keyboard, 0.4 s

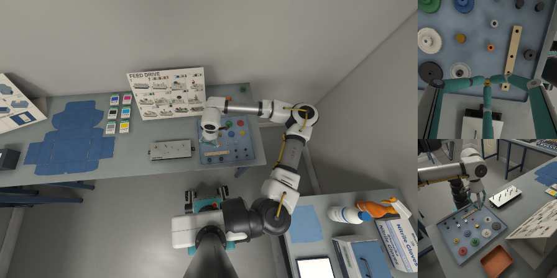R 5 918 329, 0 100 0, -28 0 -96, 10, tips 0 -11 199, 10 6 199, -9 5 199. Base. Camera 1788, 0 93 36, 100 0 0

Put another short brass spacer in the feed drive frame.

> a84 r19 s13 x10
